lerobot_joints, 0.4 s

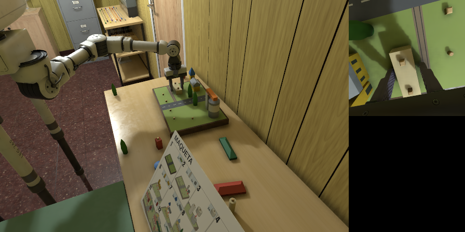R joints -66 92 98 80 87 82 69, 777 259 50, 1 0 -100, -99 -12 -1, 48. Torso joints 608. Base. Camera 646 -781 686, 8 78 -62, 98 -16 -8
{"j1.pos": -65.7, "j2.pos": 92.0, "j3.pos": 97.7, "j4.pos": 80.3, "j5.pos": 86.6, "j6.pos": 82.3, "j7.pos": 69.0, "grip.pos": 44, "t1.pos": 608.2, "forward.pos": 0.0, "left.pos": 0.0, "turn_left.pos": 0.0}

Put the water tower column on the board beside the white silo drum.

{"j1.pos": -66.2, "j2.pos": 95.2, "j3.pos": 95.1, "j4.pos": 80.8, "j5.pos": 83.9, "j6.pos": 85.3, "j7.pos": 69.1, "grip.pos": 44, "t1.pos": 608.4, "forward.pos": -0.2, "left.pos": 0.1, "turn_left.pos": 0.0}
